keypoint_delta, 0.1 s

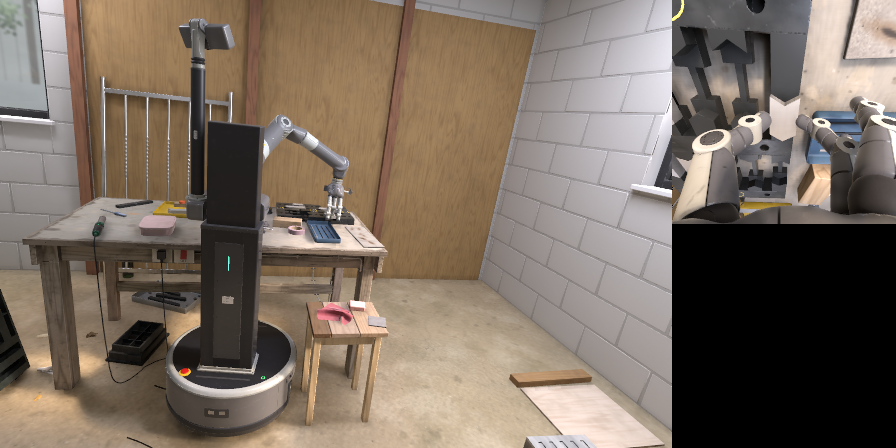R 25 539 2074, -11 99 -2, 18 0 -98, 32, tips 0 -29 175, 30 94 176, 0 26 178, -30 94 176. Base. Camera 600, 3 28 96, 99 -11 0

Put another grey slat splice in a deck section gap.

R491502498519501487513500517t500512496i500500500m500482494r500500500 B500500500
